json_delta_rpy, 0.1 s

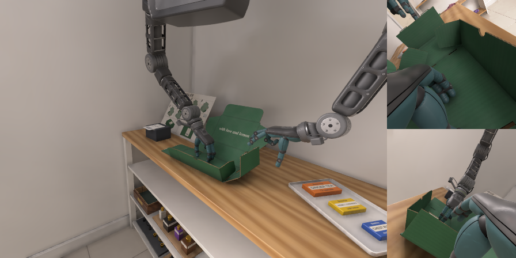R 36 -281 918, 5 40 -91, 12 91 41, 96, tips 15 -12 123, 24 106 124, 6 106 125, -10 40 66. L 86 5 797, 0 0 -100, 13 99 0, 54, tips 15 -11 124, 24 -82 125, 6 -78 124, -10 -41 61. Base. Camera -619 -440 1185, 78 56 -29, 59 -81 3

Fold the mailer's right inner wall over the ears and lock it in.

{"right": {"position": {"x": 3.0, "y": -3.5, "z": -2.9}, "rotation": {"roll": 0.9, "pitch": 1.9, "yaw": -1.5}, "grip": 0.79, "thumb": {"thumb_x": 0.0, "thumb_y": 7.0, "thumb_z": -1.0}, "index": {"index_x": 0.0, "index_y": -9.0, "index_z": -1.0}, "middle": {"middle_x": 0.0, "middle_y": -6.0, "middle_z": 0.0}}, "left": {"position": {"x": -1.0, "y": 0.2, "z": 14.0}, "grip": 0.59, "thumb": {"thumb_x": 0.1, "thumb_y": 6.3, "thumb_z": 1.8}, "index": {"index_x": 0.2, "index_y": -6.7, "index_z": 1.8}, "middle": {"middle_x": 0.0, "middle_y": -6.0, "middle_z": 1.0}, "ring": {"ring_x": 0.0, "ring_y": 0.0, "ring_z": 1.0}}}
